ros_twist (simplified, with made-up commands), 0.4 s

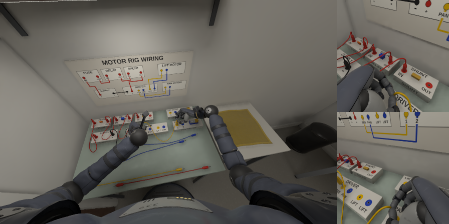R 527 -73 76, -28 62 -73, 92 39 -3, 0, tips 18 39 107, 19 51 108, 6 45 62, -10 43 56, -22 42 51. L 499 140 81, 49 -31 -81, -45 -89 7, 0, tips 18 -40 106, 19 -52 108, 7 -45 63, -10 -43 56, -22 -42 50. Base. Camera 126 -3 676, 62 -2 -78, -4 -100 0

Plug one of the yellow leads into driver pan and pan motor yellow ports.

right_twist: {linear: {x: 0.000, y: 0.000, z: 0.000}, angular: {x: 0.00, y: 0.00, z: 0.00}}
right_gripper: {position: 0.000}
right_thumb: {thumb_x: 0.000, thumb_y: 0.000, thumb_z: 0.000}
right_index: {index_x: 0.000, index_y: 0.000, index_z: 0.000}
right_middle: {middle_x: 0.000, middle_y: 0.000, middle_z: 0.000}
right_ring: {ring_x: 0.000, ring_y: 0.000, ring_z: 0.000}
right_little: {little_x: 0.000, little_y: 0.000, little_z: 0.000}
left_twist: {linear: {x: 0.001, y: 0.006, z: -0.016}, angular: {x: 0.04, y: 0.00, z: 0.00}}
left_gripper: {position: 0.000}
left_thumb: {thumb_x: -0.003, thumb_y: 0.017, thumb_z: 0.013}
left_index: {index_x: -0.005, index_y: -0.015, index_z: 0.013}
left_middle: {middle_x: 0.000, middle_y: 0.000, middle_z: 0.000}
left_ring: {ring_x: 0.000, ring_y: 0.000, ring_z: 0.000}
left_little: {little_x: 0.000, little_y: 0.000, little_z: 0.000}
cmd_vel: {linear: {x: 0.000, y: 0.000}, angular: {z: 0.000}}
